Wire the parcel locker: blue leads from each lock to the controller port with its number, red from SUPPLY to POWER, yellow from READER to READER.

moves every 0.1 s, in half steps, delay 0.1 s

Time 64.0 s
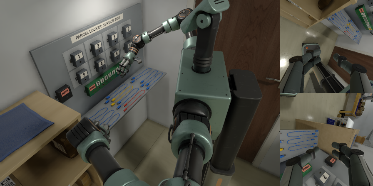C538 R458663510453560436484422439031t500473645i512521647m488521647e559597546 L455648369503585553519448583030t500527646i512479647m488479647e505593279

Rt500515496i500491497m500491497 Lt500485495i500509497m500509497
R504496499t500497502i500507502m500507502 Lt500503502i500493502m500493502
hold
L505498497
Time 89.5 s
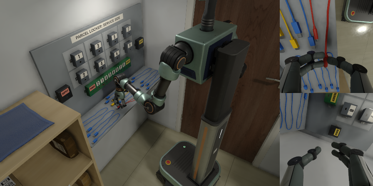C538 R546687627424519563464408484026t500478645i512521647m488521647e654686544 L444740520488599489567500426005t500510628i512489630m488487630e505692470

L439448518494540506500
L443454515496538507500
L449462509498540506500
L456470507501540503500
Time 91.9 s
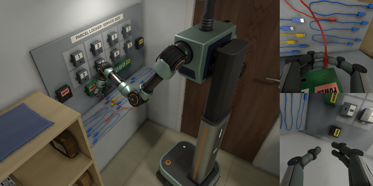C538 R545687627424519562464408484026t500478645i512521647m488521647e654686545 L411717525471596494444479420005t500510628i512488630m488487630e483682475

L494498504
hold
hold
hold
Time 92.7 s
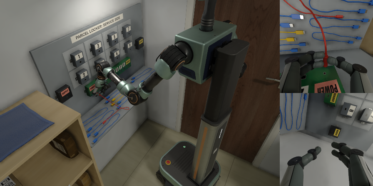C538 R546687627424519562464408484026t500478645i512521647m488521647e654686545 L409716526471596495444479420005t500510628i512488630m488487630e483681477

L486494512496498494500
L486494510496498494500
L489496509497500497500
L490496505
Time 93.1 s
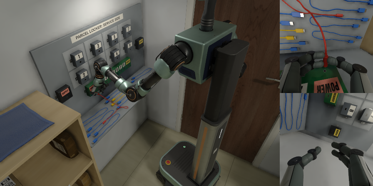C538 R545687627424519562464408484026t500478645i512521647m488521647e654686545 L407716528475596492445479420005t500510628i512488630m488487630e480678482

L492498504
L492498504
L494498504
L497498503
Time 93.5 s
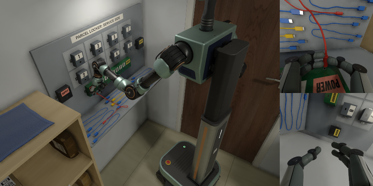C538 R546687627424519562464408484026t500478645i512521647m488521647e654686545 L405716529475596491444478420005t500510628i512488630m488487630e479676484

L497498501
L497498501
hold
hold
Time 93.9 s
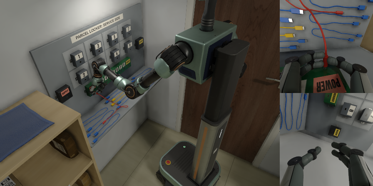C538 R546687627424519562464408484026t500478645i512521647m488521647e654686545 L404716530475596491444478420005t500510628i512488630m488487630e478675485

L495498503
L492498506
L489498507
L488500505
L486500504
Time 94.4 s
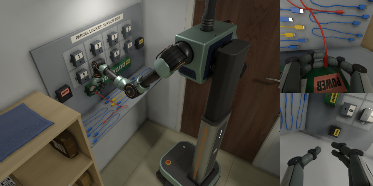C538 R546687627424519562464408484026t500478645i512521647m488521647e654686545 L404716530475597491444478420005t500510628i512488630m488487630e478675486

L485498506
L486498504
L486498504
hold
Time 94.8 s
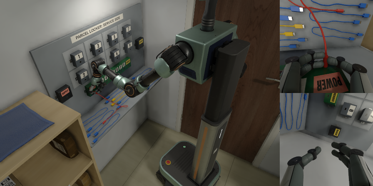C538 R546687627424519562464408484026t500478645i512521647m488521647e654686545 L403716531476597491444478420004t500510628i512489630m488487629e477674487

hold
hold
L494498498t500490493i500509495m500509496
L499498496500500500500t500501500i500501500m500501500
L502498494t500502500i500499500m500499500
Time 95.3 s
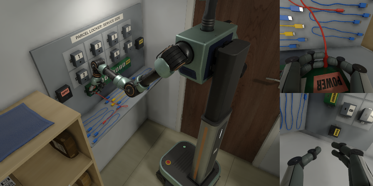C538 R546687627424519562464408484026t500478645i512521647m488521647e654686545 L403716531475597491444478420005t500510628i512489630m488487629e477674487

L502498492t500503500i500497500m500497500
L502500492t500504500i500496500m500496500
L504498493t500510500i500492500m500491500
L508492494t500510501i500490500m500489501
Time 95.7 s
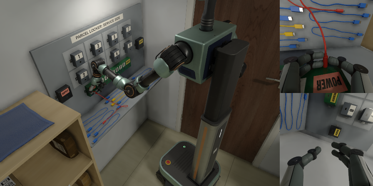C538 R545687627424519562464408484026t500478645i512521647m488521647e654686545 L403716531476597491444478420010t500513628i512486630m488485630e477675486

L513486492t500505501i500496500m500494501
L525476481t500502501i500498500m500499501
L543468466502498501500m500503500
L564466447504490501500t500501500
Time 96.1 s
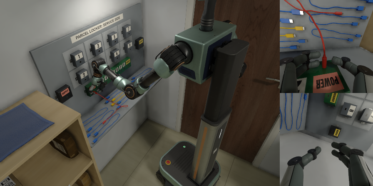C538 R545687627424519562464408484026t500478645i512521647m488521647e654686545 L405714529476597491444478420025t500521629i512479630m488477630e478676483

L574472434508482502500
L561480436511474504500
L537490445514466502500
L519496456515462501500
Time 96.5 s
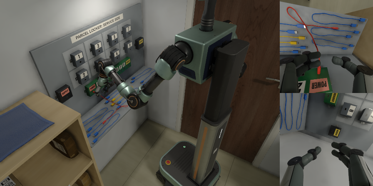C538 R546687627424519562464408484026t500478645i512521647m488521647e654686545 L418708517474596493454482413025t500521629i512479630m488480630e483682466

L509500461513462500500
L502506454511462497500
L500510449511462493500
L498512455509460492500
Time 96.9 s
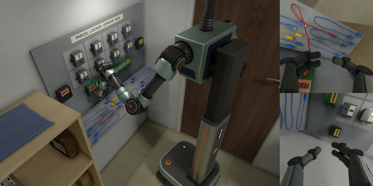C538 R545687627424519562464408484026t500478645i512521647m488521647e654686545 L420709508475597495479490403025t500522629i512479630m488480630e481679452

L498512466508460494500
L499512479508460496500
L499510485505460497500
L500510487506460500500
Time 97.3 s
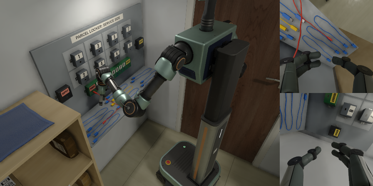C538 R545687627424519562464408484026t500478645i512521647m488521647e654686545 L420712501481598495507497400025t500522629i512479630m488480630e479674443

L501514485508460501500
L499522483511462499500
L497532482511462497500
L496544486509462497500
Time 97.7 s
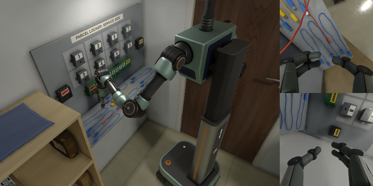C538 R545687627424519562464408484026t500478645i512521647m488521647e654686545 L419715498483598496534502406025t500522629i512479630m488480630e479673440

L496552492508462496500
L499556497505460497500
L501556503501460496500
L507560504499460496500
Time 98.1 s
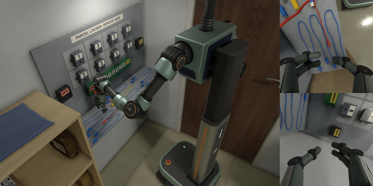C538 R545687627424519562464408484026t500478645i512521647m488521647e654686545 L418726496487599497559505420025t500522629i512479630m488480630e481675441

L508562507497464497500
L510562503495470496500
L510556503497476497500
L505542497498484499500
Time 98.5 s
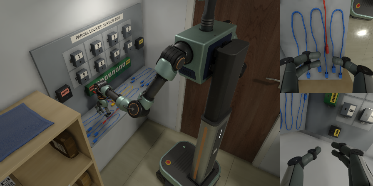C538 R545687627424519562464408484026t500478645i512521647m488521647e654686545 L419739497491599492578502437025t500522629i512479630m488480630e484681449

L503532497498492499500
L502520494
L501514496500498500500
hold
